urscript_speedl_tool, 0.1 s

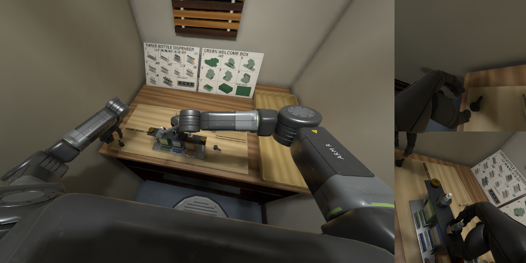R -86 529 357, 0 100 1, -48 0 88, 43, tips 15 19 125, 24 78 126, 6 76 126, -10 40 66, -21 39 60. L -437 600 372, 0 100 0, 93 0 36, 36, tips 16 -22 124, 24 -73 126, 7 -72 126, -10 -41 66, -22 -39 59. Base. Camera 691, 0 82 57, 100 0 0

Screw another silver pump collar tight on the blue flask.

speedl(in_tool([0.095, 0.066, -0.004, 0.00, 0.00, 0.00]), a=5) # right
rq_move(149) # right
set_thumb([0.000, 0.000, 0.000]) # right
set_index([0.000, 0.000, 0.000]) # right
set_middle([0.000, 0.000, 0.000]) # right
set_ring([0.000, 0.000, 0.000]) # right
set_little([0.000, 0.000, 0.000]) # right
speedl(in_tool([0.000, 0.000, 0.000, 0.00, 0.00, 0.00]), a=5) # left
rq_move(160) # left
set_thumb([0.000, 0.000, 0.000]) # left
set_index([0.000, 0.000, 0.000]) # left
set_middle([0.000, 0.000, 0.000]) # left
set_ring([0.000, 0.000, 0.000]) # left
set_little([0.000, 0.000, 0.000]) # left
set_base([0.000, 0.000, 0.00])
